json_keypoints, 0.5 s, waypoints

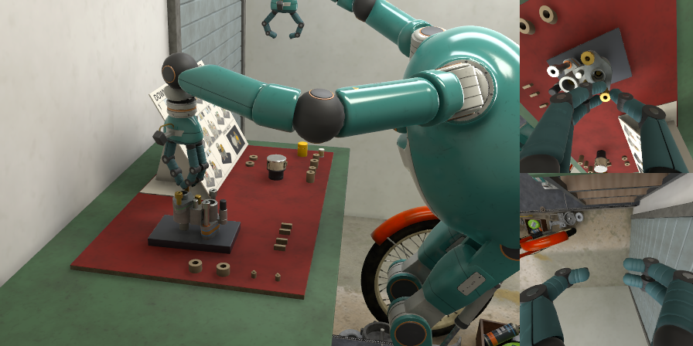R 540 -526 297, 1 0 -100, 100 1 1, 42, tips 0 -30 129, 12 29 130, -12 29 130. L 613 346 133, 0 -1 -100, 92 -39 1, 6, tips 0 13 146, 12 -8 145, -12 -13 146. Base. Camera 261 1387 610, 17 -91 -39, -98 -19 2
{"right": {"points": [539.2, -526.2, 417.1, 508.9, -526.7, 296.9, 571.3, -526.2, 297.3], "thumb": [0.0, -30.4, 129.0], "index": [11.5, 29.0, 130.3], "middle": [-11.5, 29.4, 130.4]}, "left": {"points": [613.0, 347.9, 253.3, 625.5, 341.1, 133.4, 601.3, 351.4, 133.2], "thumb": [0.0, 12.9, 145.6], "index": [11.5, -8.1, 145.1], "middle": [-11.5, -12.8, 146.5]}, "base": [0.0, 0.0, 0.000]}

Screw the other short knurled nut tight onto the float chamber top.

{"right": {"points": [540.0, -526.0, 417.7, 509.6, -525.5, 297.6, 570.7, -524.9, 297.7], "thumb": [0.0, -30.0, 129.0], "index": [11.5, 28.9, 130.4], "middle": [-11.5, 30.0, 130.6]}, "left": {"points": [615.2, 345.1, 253.3, 615.9, 331.9, 133.4, 615.5, 357.5, 133.3], "thumb": [0.0, 11.5, 144.7], "index": [11.5, -11.1, 145.8], "middle": [-11.5, -11.5, 146.4]}, "base": [-0.9, 0.9, 0.000]}
